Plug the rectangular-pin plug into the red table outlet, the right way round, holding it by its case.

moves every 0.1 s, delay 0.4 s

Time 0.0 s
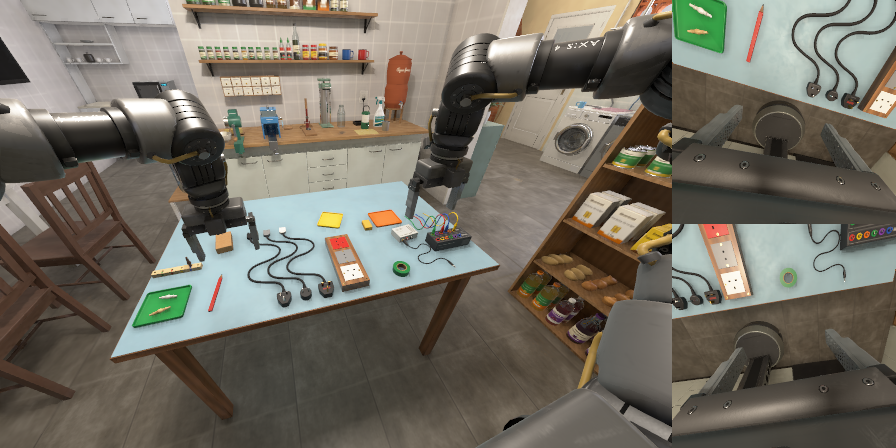C537 R557577365500600500594500533110e597499318 L437594348500600500594500533110e409516293

hold
R500502500 L500502500
R500507500e500508500 L500507500e500508500
R500515500e500516500 L500515500e500516500
R500522500e500522500 L500523500e500522500
R500527500e501524501 L500528500e499525501
R500527500e501524501 L500527500e498525501
R500524500e501523501 L500524499e499523500
R500521499e500522500 L500521499e500522500
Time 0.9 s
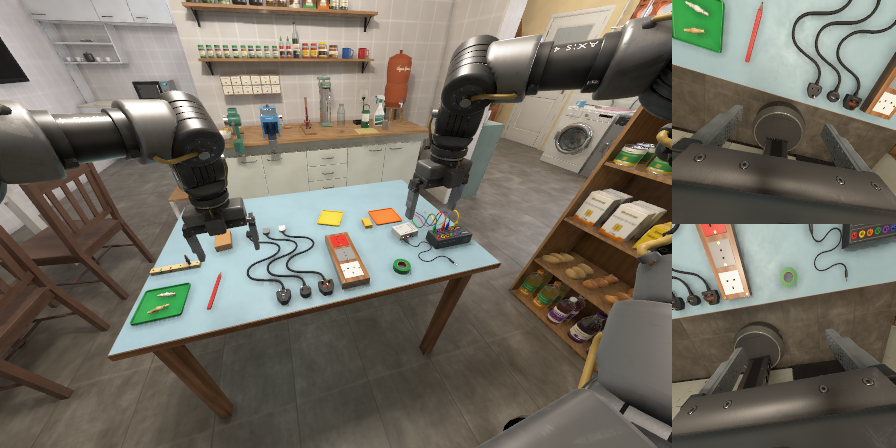C537 R557577366500600500594500533110e597500319 L437594348500600500594500533110e409517293

R500520499e500522499 L500520500e500521500
R500522499e500522500 L500521500e500522500
R499522500e500522500 L500522500e500522500
R500522500e499522500 L500522500e500522500
R500521500e499522500 L500522500e500522500
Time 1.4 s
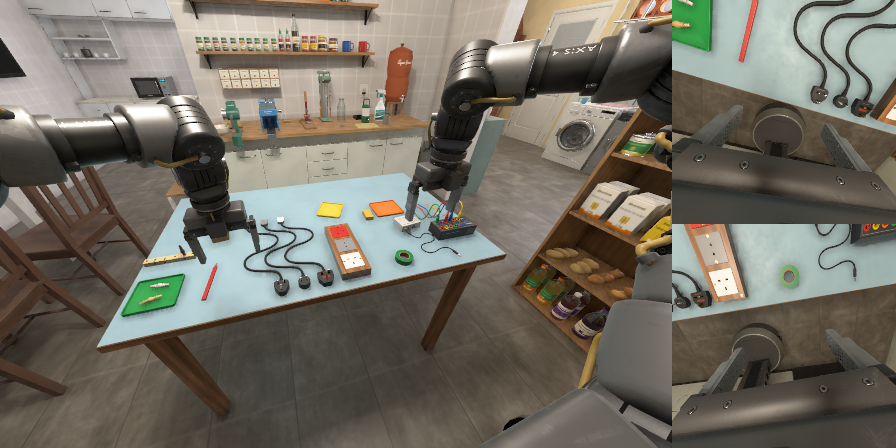C537 R557579365500600500594500533110e598499319 L437596348500600500594500533110e409516293

R500518500e499520499 L500518500e501519499
R500511500e498515498 L500511500e502514498
hold
hold
hold
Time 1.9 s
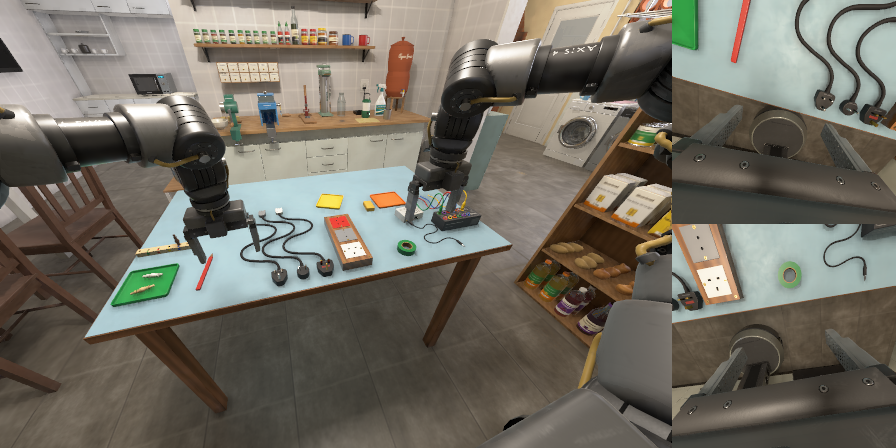C537 R557579365500600500594500533110e598499319 L437596348500600500594500533110e409516293

hold
hold
hold
Re498497498
Re496492495
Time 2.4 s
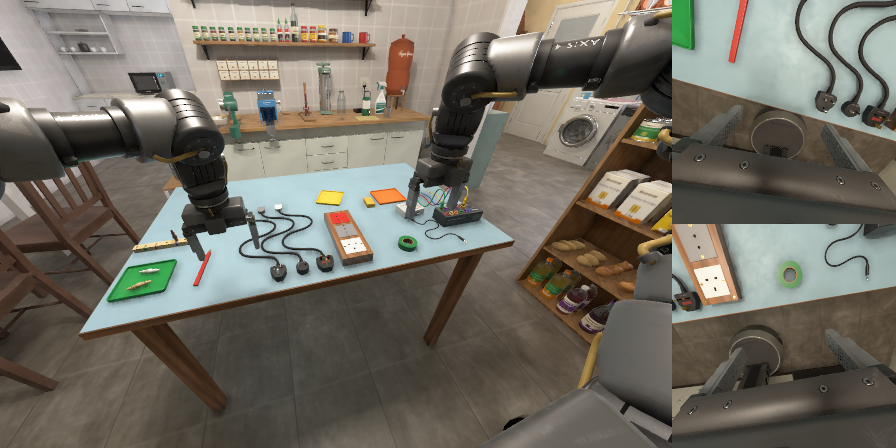C537 R557577366500600500594500533110e597499318 L437594348500600500595500533110e409516293

R499500499500500500460e494489493
R500501500502497501460e502494494
R501502500506493502460
R504506501511484503460
R506509501517475505469
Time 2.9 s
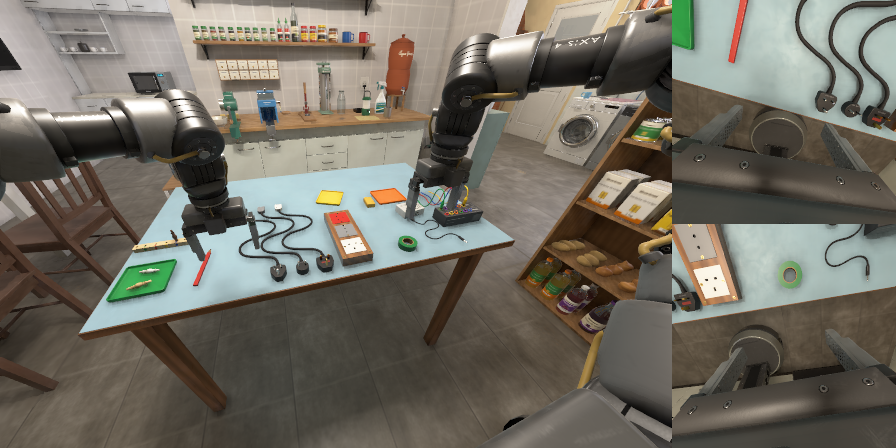C537 R557577365500600500594500533110e596498317 L437594348500600500594500533110e409516293

R508511502524467506500e555527479
R508513502529461506500e566542475 L500500499
R508515503534458504500
R508516503536457503500
R507515502535459501500
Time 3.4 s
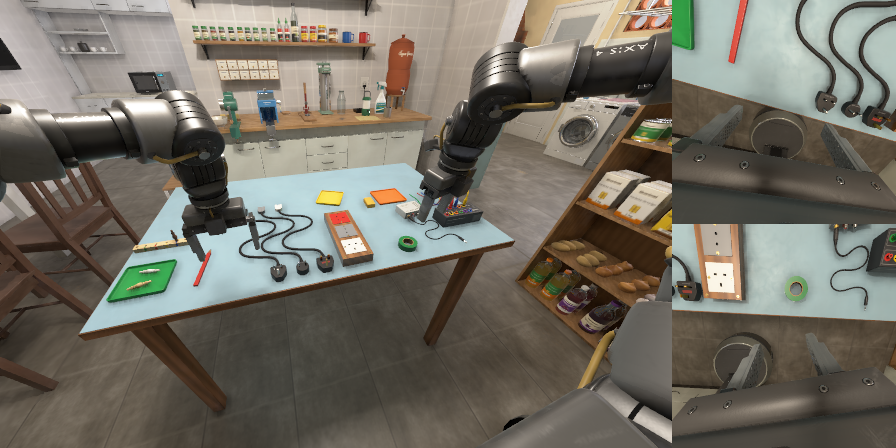C537 R558580366493598517583497556058e605499312 L437594348500600500594500533110e410516293

R507514502533465499500
R506513502532469498500 L500500500
R504513501532470496500
R504514501535470494500
R504515501536472491500e488599471
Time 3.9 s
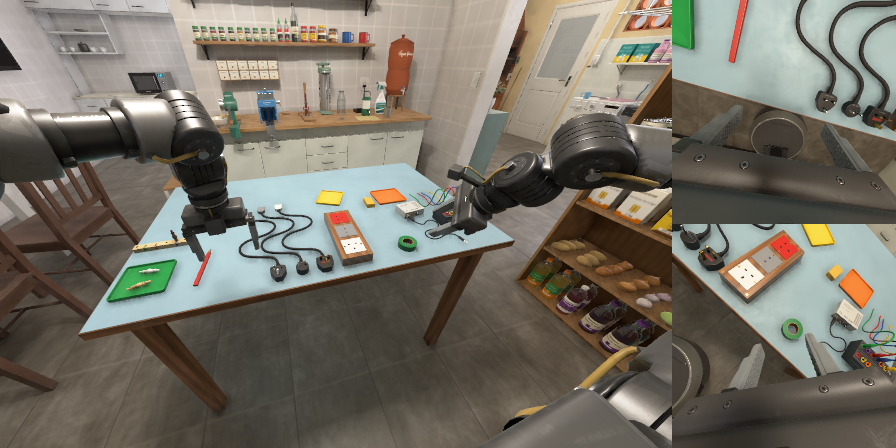C537 R562587367461575553529456585058e638530299 L437594348500600500594500533110e409516293

R504515501534476487500
R499513500530481483500
R489511499525485479500
R479511498521488476500
R469509497518491474500
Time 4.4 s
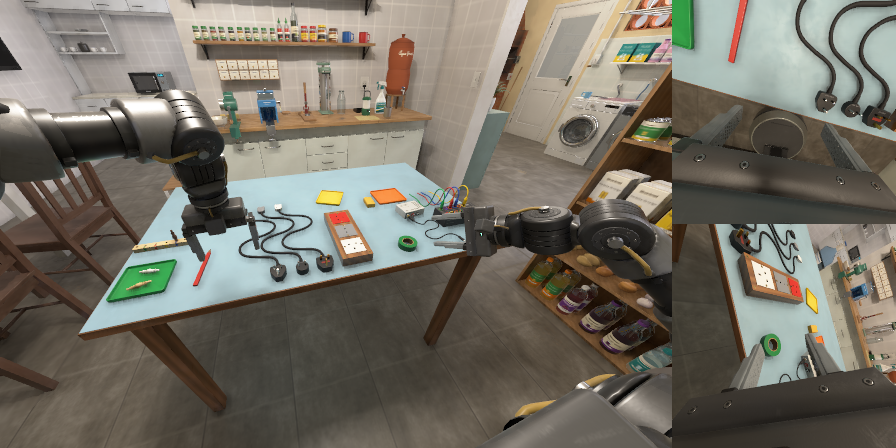C537 R565594368436546562485414549058e644587285 L437594348500600500594500533110e409516292

R463509496515493475500
R466506496511495479500
R473505496507496484500
R479504497505497488500e487488531
R480504497504498489500e479502535
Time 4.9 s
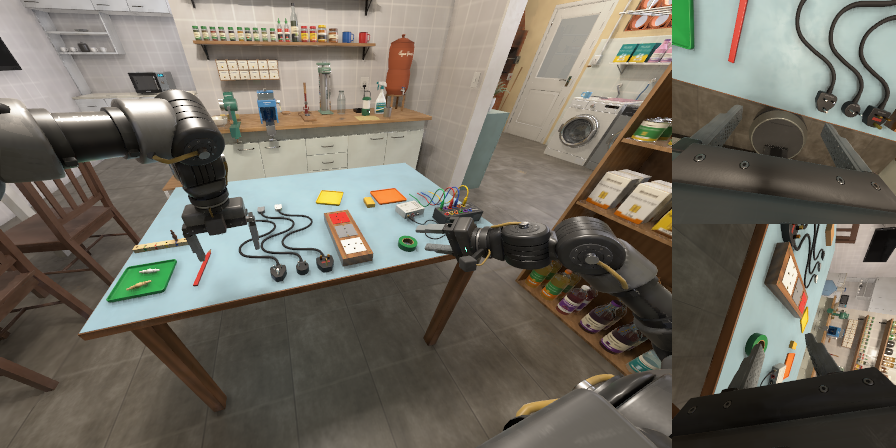C537 R555599367439546564444417506058e642592285 L437594348500600500595500533110e409516293

R479504497504498489500e470508539
R477503497504497488500
R477503498503497488500
R477502498502498489500e464492544
R478502498502498490500e471472539
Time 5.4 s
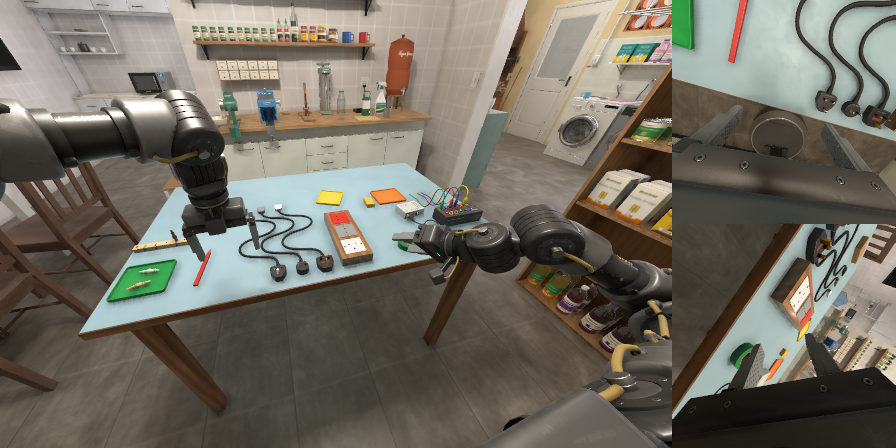C537 R542602366448553567425435494058e637583303 L437594348500600500594500533110e409516293

R479502498501498490500e475456536
R479503497501498490500e472449534
R480503498501498490500e470446532
R479503497501497490500e464445529
R476503497501497489500e452441527
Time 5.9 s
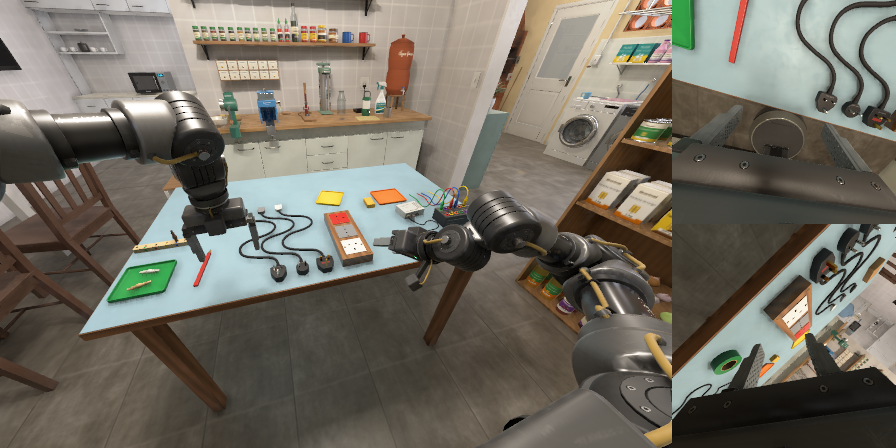C537 R531604365456559568414450487058e620581323 L437594348500600500594500533110e409516293

R467504496500496485500e429433528
R459505495499495482500e410434523
R454505495499495480500e404440513
R452505495498495481500e408448501
R456505495498495483500e421458492
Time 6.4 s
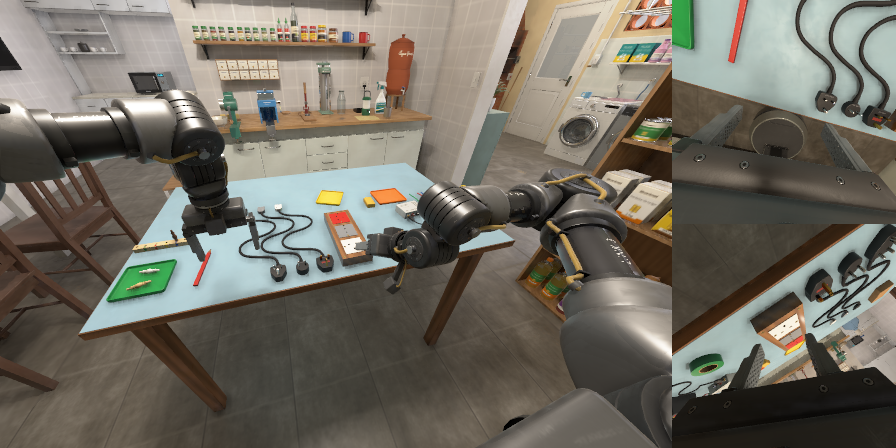C537 R519605363463564567408466482058e602554339 L437594348500600500595500533110e409516293

R466503495498496487500e442468489
R479502496498497492500e465480490
R490500498e486490495
hold
R500500500
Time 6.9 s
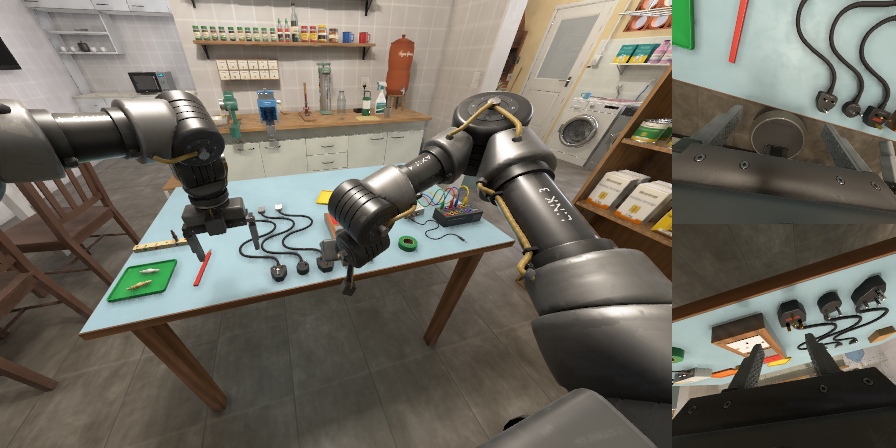C537 R497608361480575563404496474058e559526344 L437594348500600500594500533110e410516293

hold
R500501500
R499507503501500500500e496501500
R498515508503500501500e489504500
R497522513504500501500e487512503
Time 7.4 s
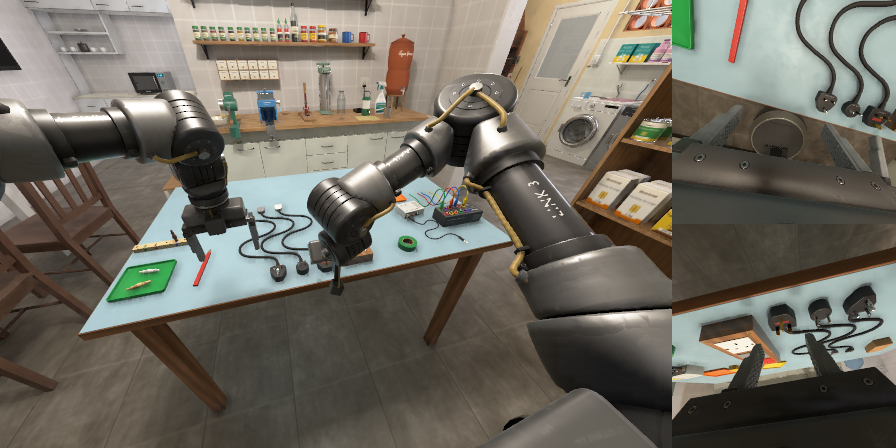C537 R493608361482576562404500472058e549521341 L437594348500600500594500533110e409516293

R496526515505501502500
R497523512504501501500
R498517509503500501500
R498511507
R498509505
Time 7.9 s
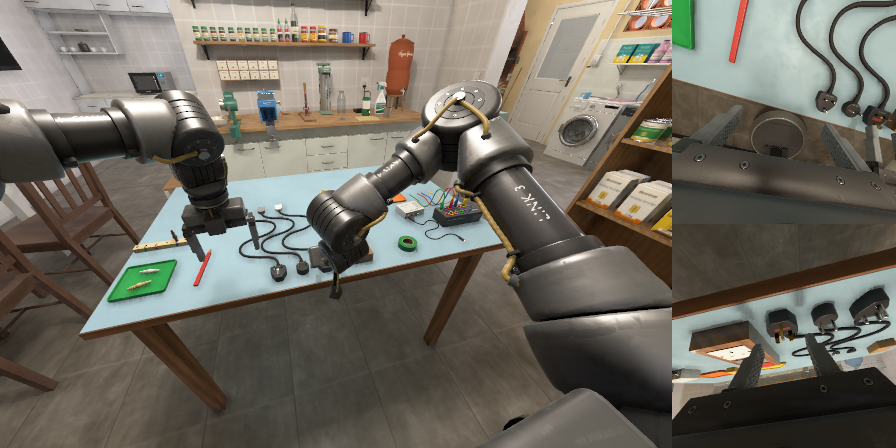C537 R492616365481573566404500473058e545525343 L437594348500600500594500533110e409516293

R499507504
R499505503501500500460e502509503
R500503501501500500460e504508503
R500501500500500500460
hold
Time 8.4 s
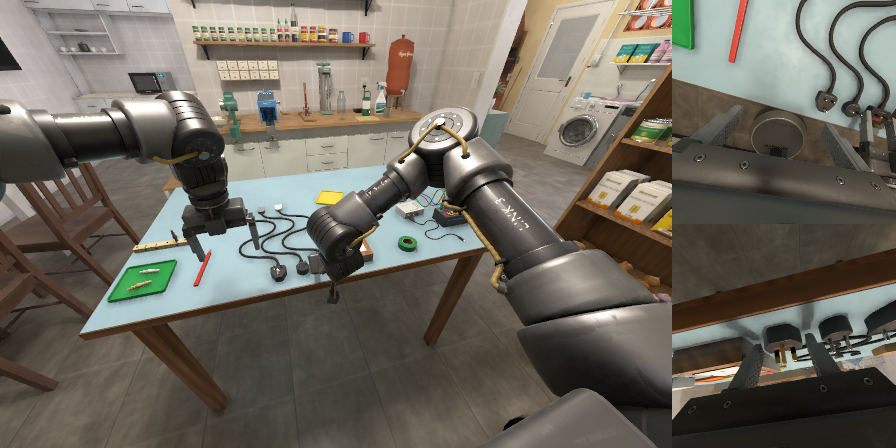C537 R491622369481571568404500473058e544532344 L437594348500600500594500533110e409517293

R500499500500500500490
R500499500500500500490
R500500500500500500490
hold
hold
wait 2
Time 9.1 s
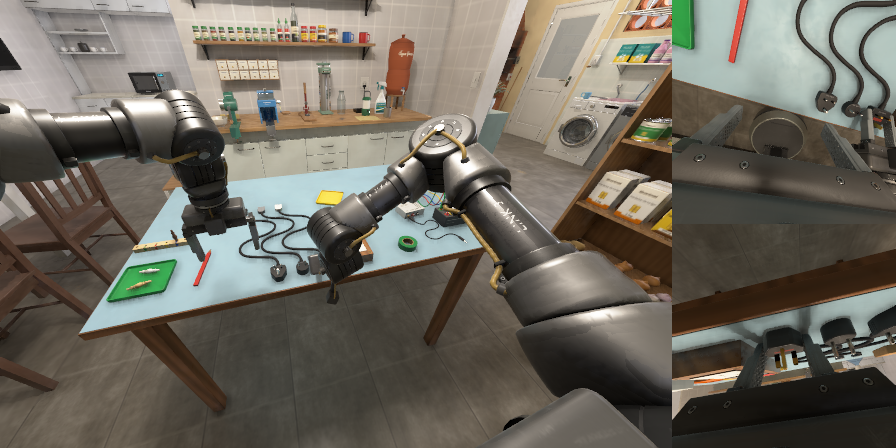C537 R491623369481571568404500473049e545534345 L437594348500600500594500533110e409516293

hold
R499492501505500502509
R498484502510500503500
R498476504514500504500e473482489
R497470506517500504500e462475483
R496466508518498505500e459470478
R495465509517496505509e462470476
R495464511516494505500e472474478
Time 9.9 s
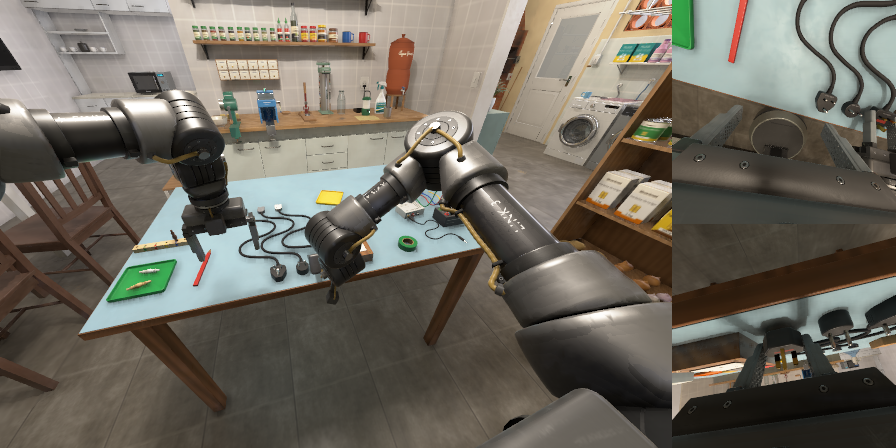C537 R490619370479564574404500472049e543533344 L437594348500600500594500533110e409516292

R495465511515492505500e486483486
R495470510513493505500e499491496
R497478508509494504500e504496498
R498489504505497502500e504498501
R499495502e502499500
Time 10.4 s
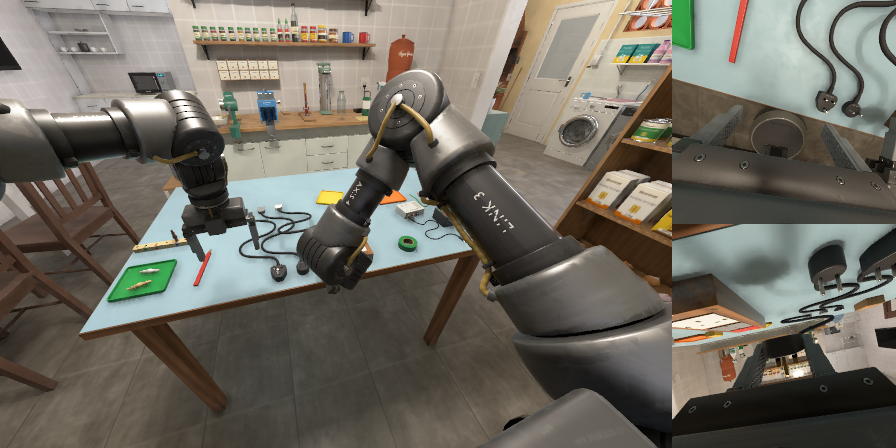C537 R488602374469539587406500466050e526519335 L437594348500600500594500533110e410516293

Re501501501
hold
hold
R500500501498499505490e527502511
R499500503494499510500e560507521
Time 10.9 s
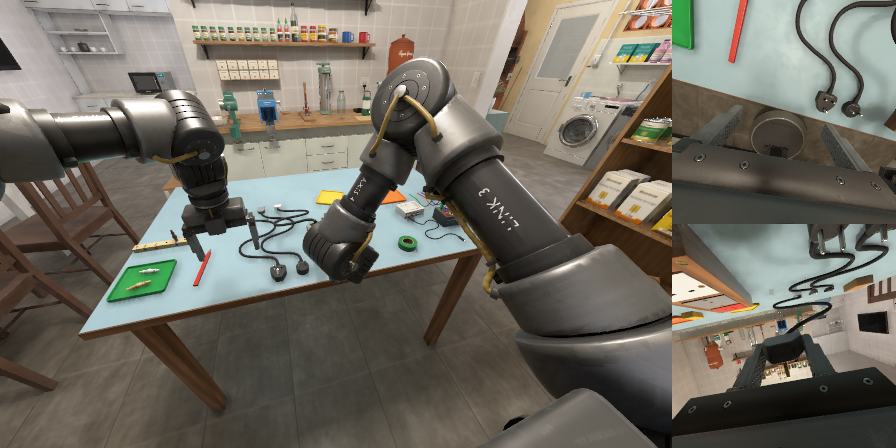C537 R487595377461528588408500460050e527516334 L437594348500600500594500533110e409516293

R499499504492499515500e585512524
R498498504490498517500e590518519
R496495503490498518500e584523512
R494493503486497522500e580534508
R492492505480497529500e577551505
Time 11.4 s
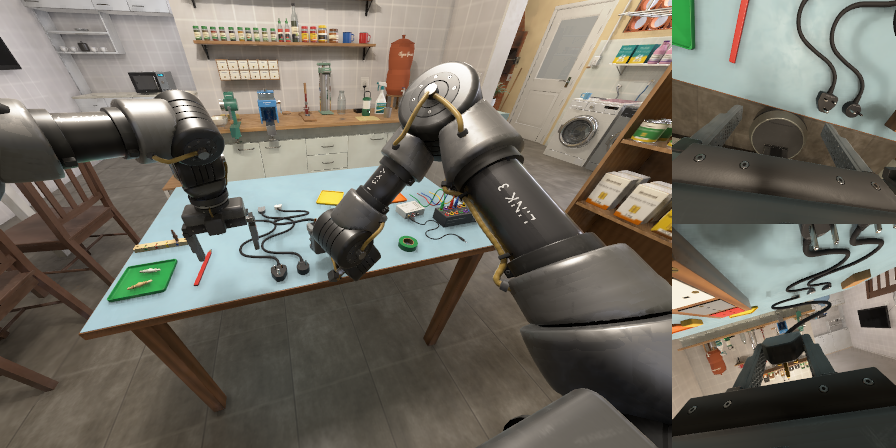C537 R487595378459529587409491460049e538518338 L437594348500600500594500533110e410516293

R493490509473498536500e567550500
R495490512468500538500
R494492510465501536500
R493495508464502532500
R495498506465504528500
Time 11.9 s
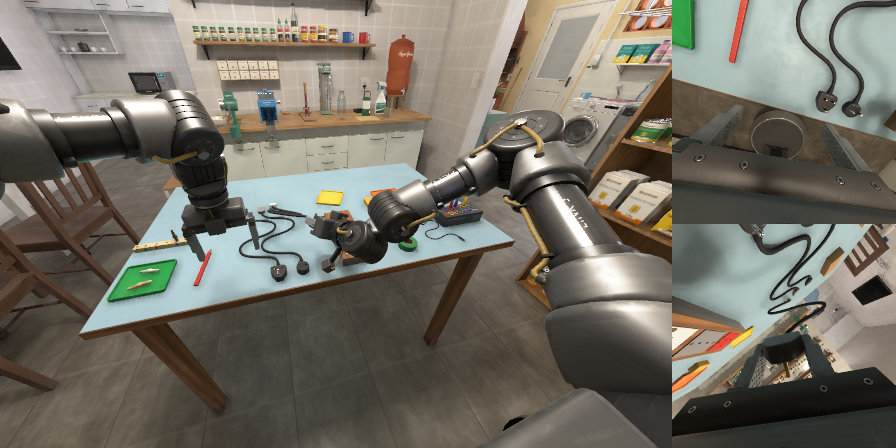C537 R484594382443533576426440471049e583537344 L437594348500600500594500533110e409516293

R497503506464507524500e507504498
R498509505462509522500e501504500
R497514505459512521500e500507501
R498520504457514519500e496510503
R498525504455516517500e493510504
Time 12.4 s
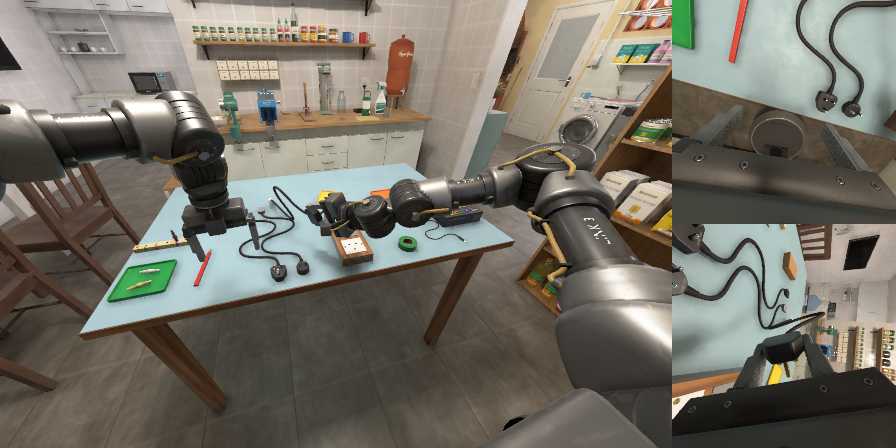C537 R482592386429538559465408518049e593544342 L437594348500600500594500533110e409516293

R499527504456518514500e490511505
R498527503459518511500e489511505
R498526502463518509500e488510505
R498524502467517507500
R499519501475514505500
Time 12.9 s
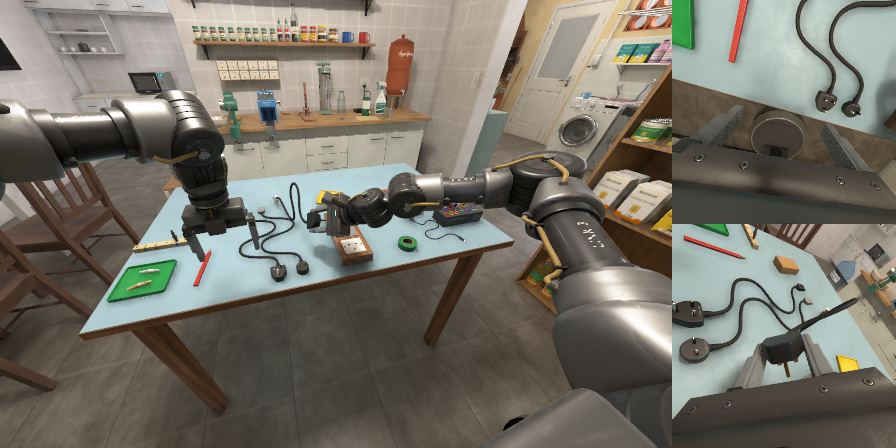C537 R481603389426553542510447584049e591549343 L437594348500600500594500533110e409516293

R499513501482510503500
R500508500489506501500
R500503500
R500501499499501500500
hold
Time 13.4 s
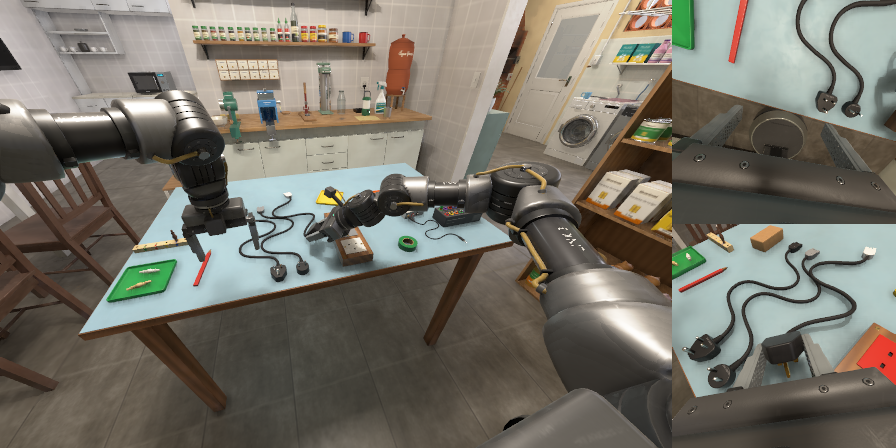C537 R480613389429563532536494593049e586553345 L437594348500600500594500533110e409516293

hold
R501502499498500496509
R502506498497501493500
R503508497495503488500
R504511496493504484509
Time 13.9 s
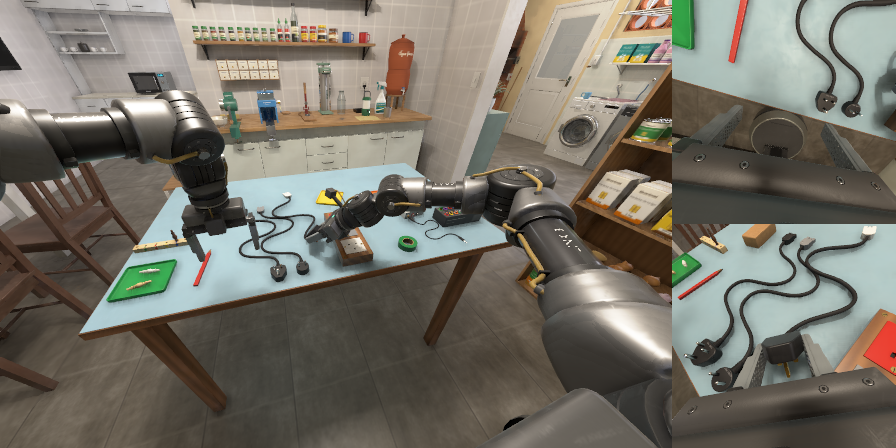C537 R480614390430564531540500592049e585554346 L437594348500600500594500533110e409516293

R503509497491504482500
R503508497490504480500
R502505498489503479500
R502502498489502477500e440476499
R502500499488502476500
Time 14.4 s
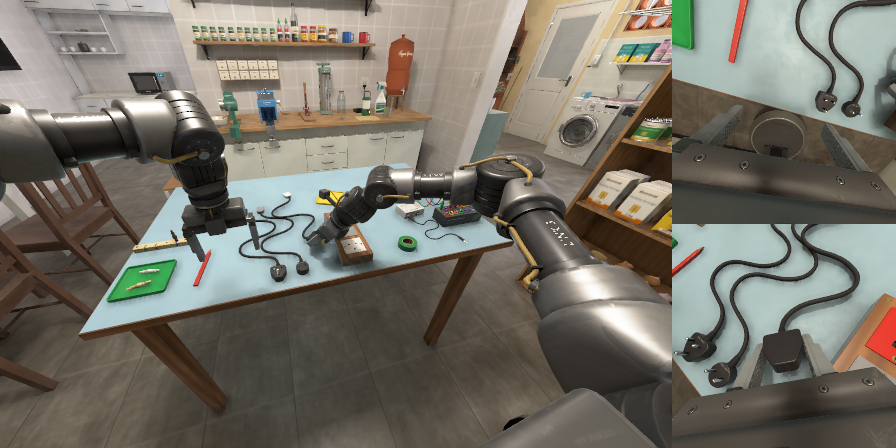C537 R481618388443578527543500590050e579550347 L437594348500600500594500533110e409516293

R501499499488502477500
R500499499490502481500
R500499499493501486500
R500499499496500492500
hold
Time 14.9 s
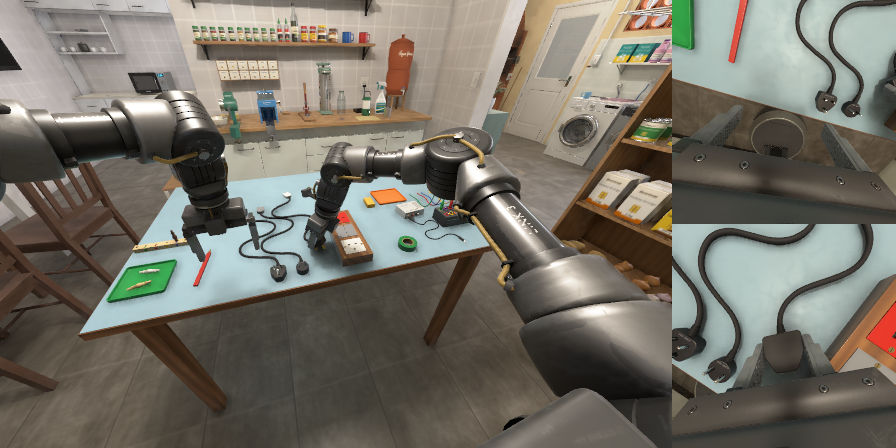C537 R483620388477597512548500588050e553539347 L437594348500600500594500533110e409516293

R501500500
hold
hold
hold
R500493501501498501490
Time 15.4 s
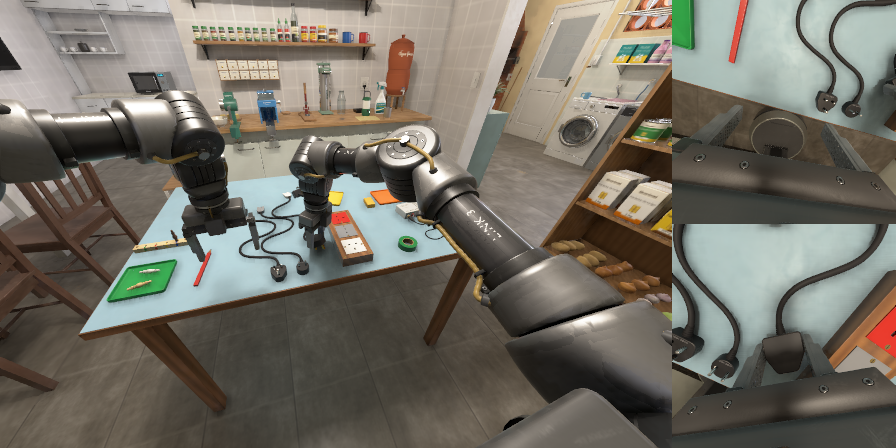C537 R483620387494600503549500587050e531538343 L437594348500600500594500533110e409516293

R501486503502495502500
R503477505503491504500
R504472507503488505500
R505474509503487506500
R506480511504486506500e521486500
R508490514504485507500e523492502
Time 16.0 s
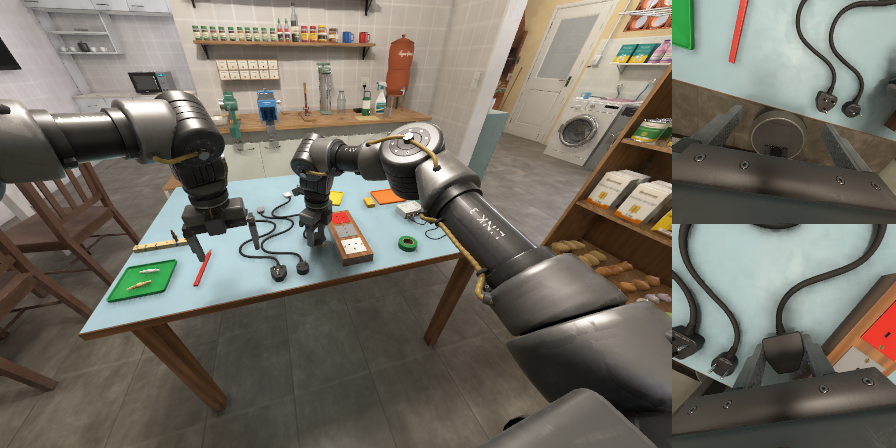C537 R483618388493600505546499589049e533536343 L437594348500600500594500533110e409516293

R510496518504483508500
R514500525503482509500
R516502530503480510500
R517502534502479511500
R518502534502480511500
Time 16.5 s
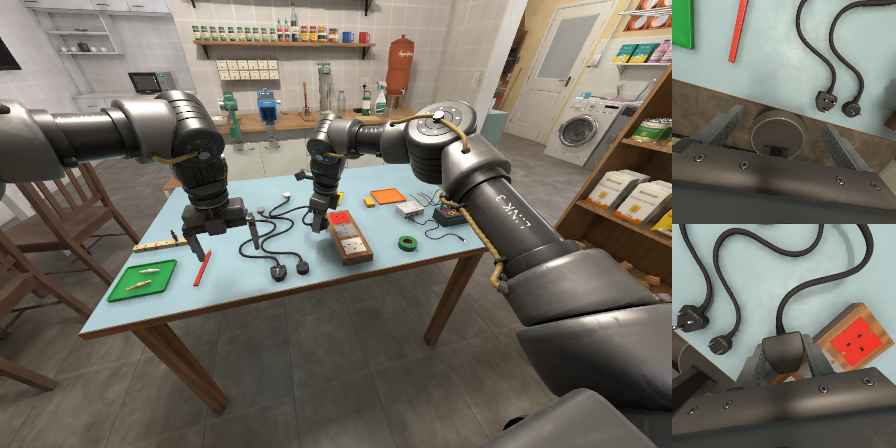C537 R486607394480598508522497598049e545529344 L437594348500600500594500533110e409516293

R518502533502482510500
R516502529502484509500
R511501522501488507500
R507500514500491505500
R503499506
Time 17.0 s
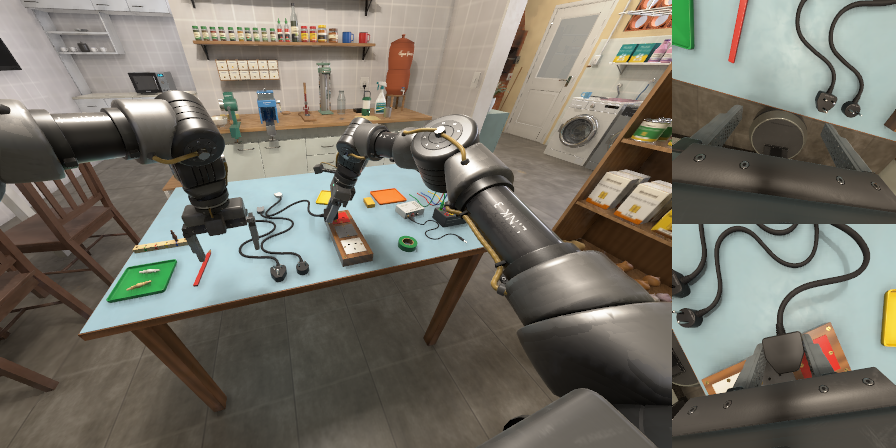C537 R494608408463593501491495599049e546536346 L437594348500600500594500533110e409516293

hold
hold
hold
hold
R501503499500499500500
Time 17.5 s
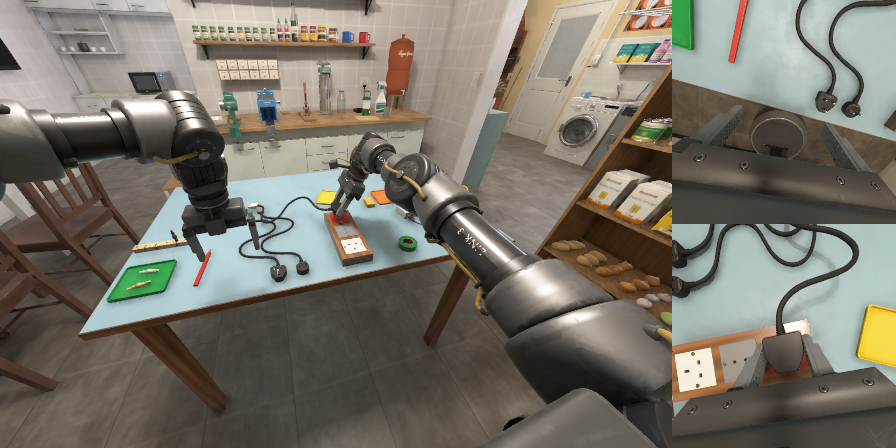C537 R499609418454589494473492596049e539551347 L437594348500600500594500533110e409516292

R502506498499499499500
R502507498
R502505499
R502504500
R502504500
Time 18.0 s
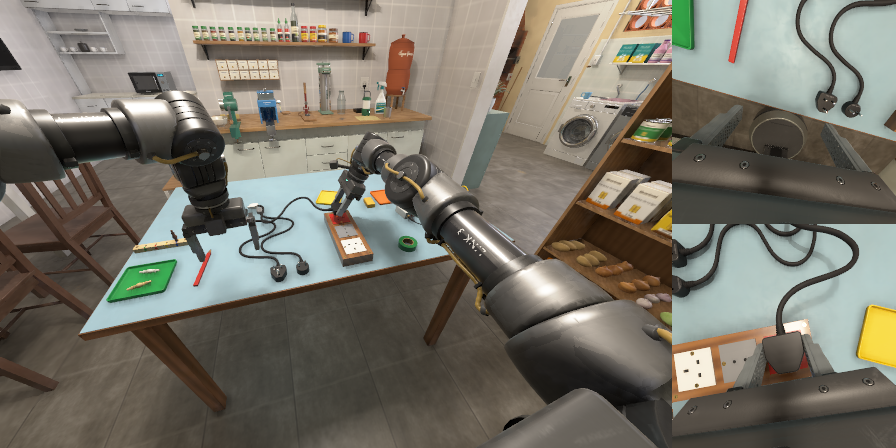C537 R499609417454589494472492596049e539551347 L437594348500600500594500533110e409516293

R503505500
R503505501
R504506501
hold
R501501500
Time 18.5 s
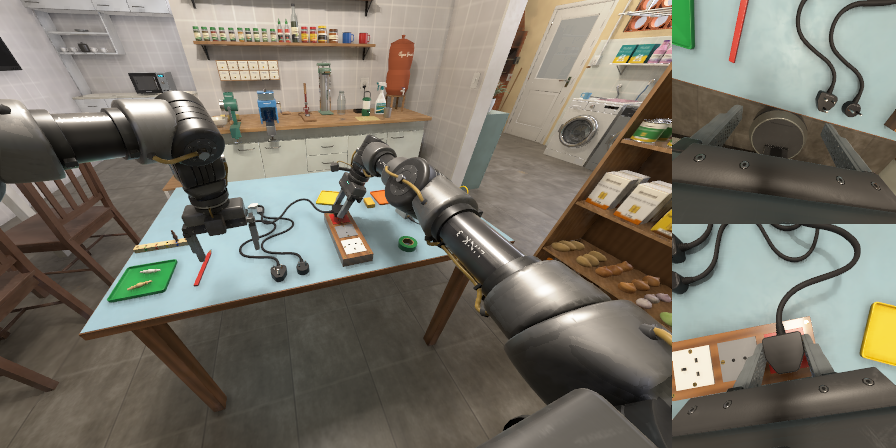C536 R500611418454589494472493596049e539552347 L437594348500600500594500533110e409517293

R500502500
hold
hold
R500504501
R499506501
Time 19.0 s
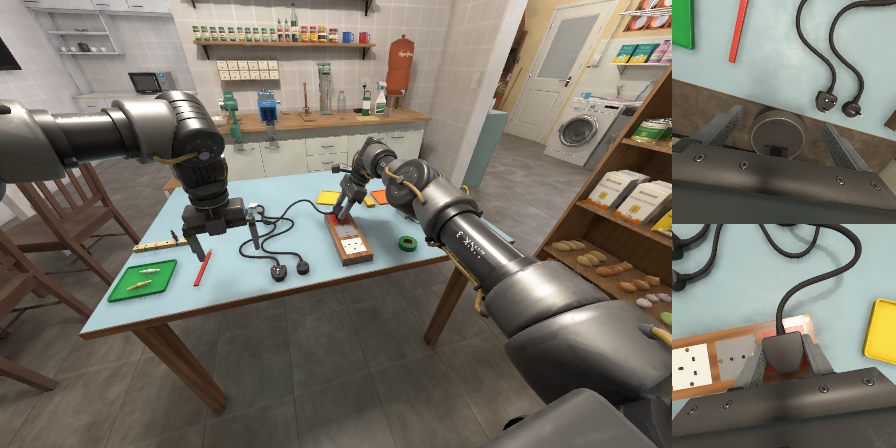C537 R501612418454589493472493596049e540553347 L437594348500600500594500533110e409517293

R500509501
R500511501501499500500
R500512501
R501511501
R501509501
hold
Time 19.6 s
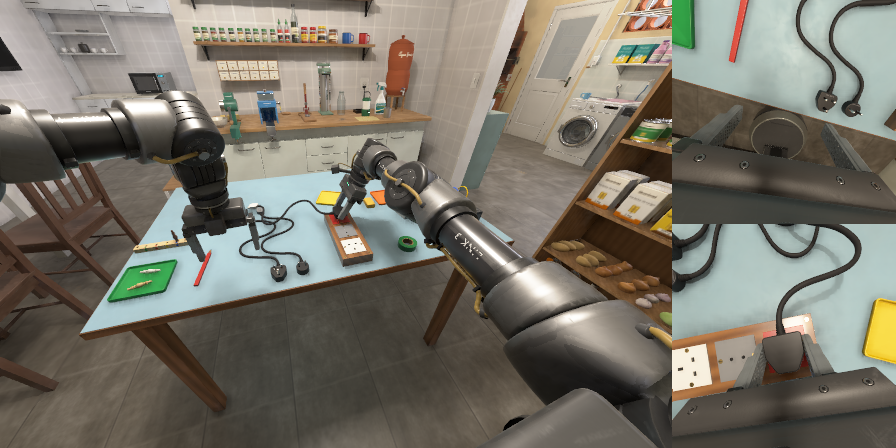C536 R501612418454589493473493596049e539554348 L437594348500600500594500533110e409517293

hold
R500507501
R499504501500499500510
R499503501500499500508
R499501501
R499498501
R500493500500500501500
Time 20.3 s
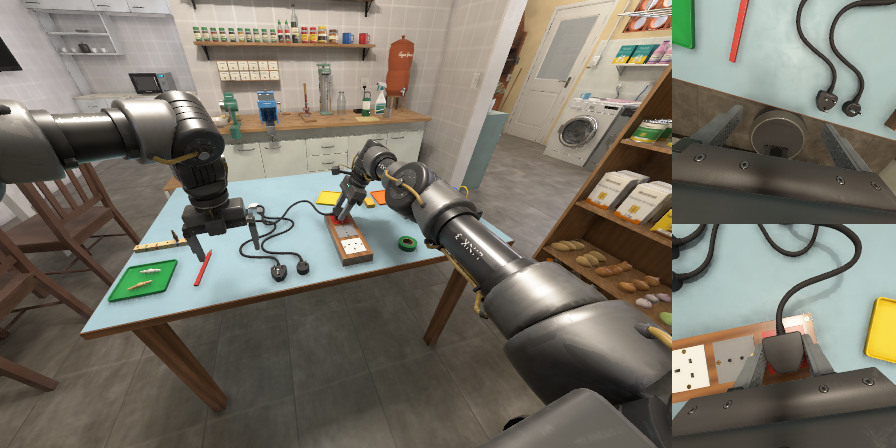C536 R501613418454589494473493596049e539555348 L437594348500600500594500533110e409517293

R501492500500501502500
R502493500499501502460
R502496500500501502460
R501498500500500501490
R501498500500500500490
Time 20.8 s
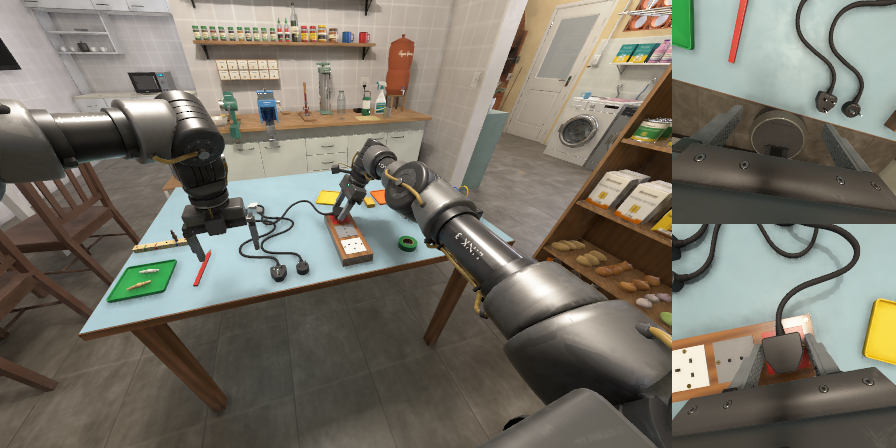C537 R500612418453588493473493596057e539554347 L437594348500600500594500533110e409516293

R500498500500500500490
hold
hold
hold
hold
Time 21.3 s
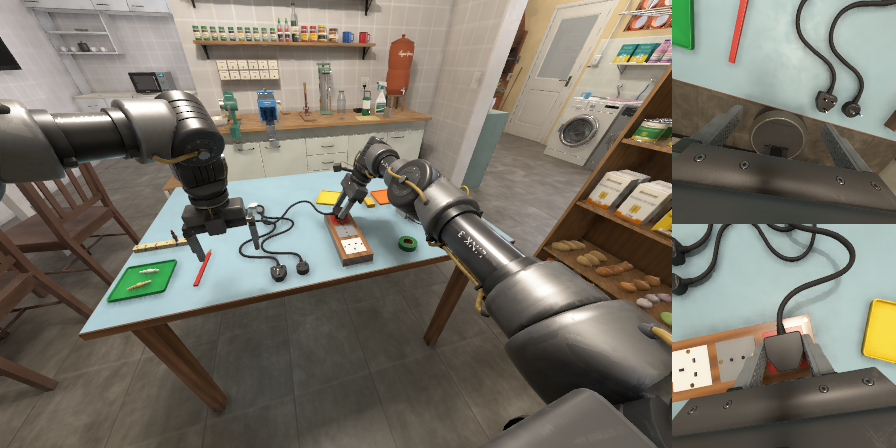C537 R501611418452587493474493596049e541553347 L437594348500600500594500533110e409516293

hold
R501498500
R501497500
R501496500
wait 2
R500499500
hold
R500501500
R500505500
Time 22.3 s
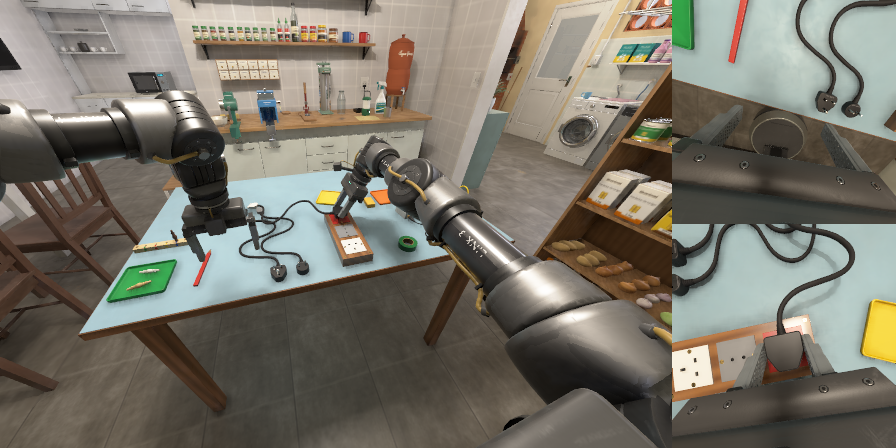C537 R501611418451587493474493596049e541553347 L437594348500600500594500533110e409516293

R500510500
R500515500
R500518501
R500522501
R501524501
R501526502
R501527502
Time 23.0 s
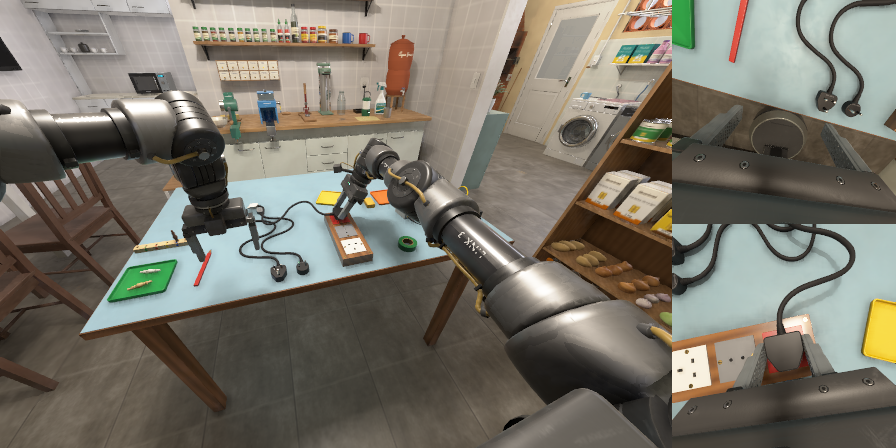C536 R501612418451587494474492596049e541554348 L437594348500600500594500533110e409517293

R501527502
R500527502
R500526502
R500527502
R500528502
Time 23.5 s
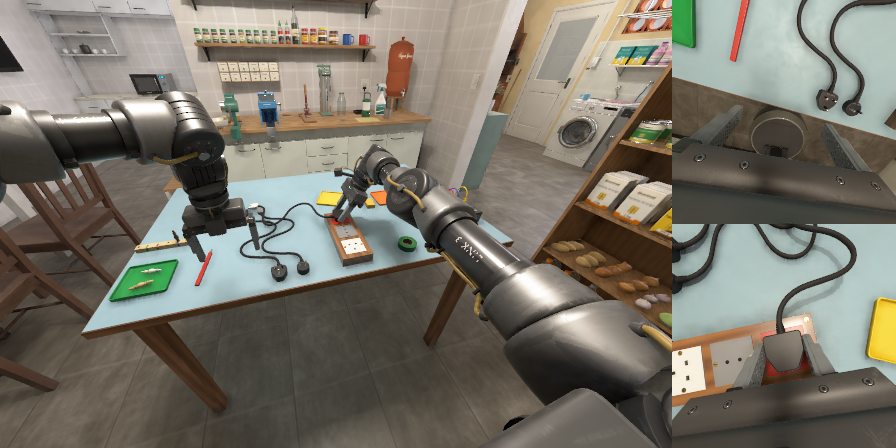C536 R501615419450586493474492596050e541558349 L437594348500600500594500533110e409517294

R500529502
hold
hold
hold
R501505502500500498512e502489502
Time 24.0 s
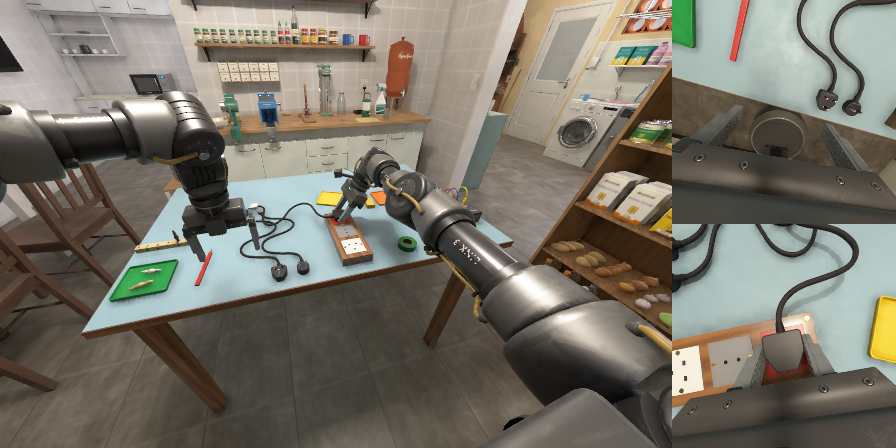C536 R501616419450586493474493596049e541560349 L437594348500600501594500533110e409517294

R501504501e506483501
R501499500
R501493498501500498500
R500485499500502498500
R499479500499506498500
R498480501497510498500e501481498
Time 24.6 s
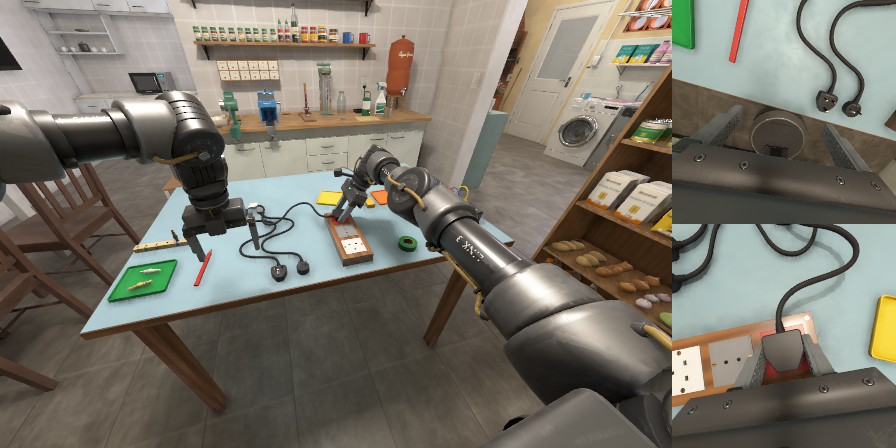C537 R501616418450587493474494596054e542556348 L437595348500600500594500533110e409517293

R498484500496512497460
R499491500497511497460
R498497499498509498460
R499501499498505499471
R499502500
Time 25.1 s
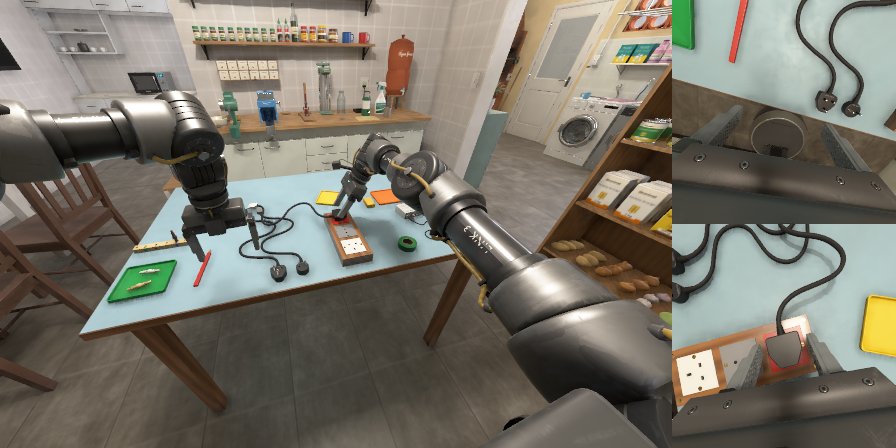C537 R500609418452588495481496598061e542549347 L437594348500600500594500533110e409517293

hold
hold
hold
hold
hold
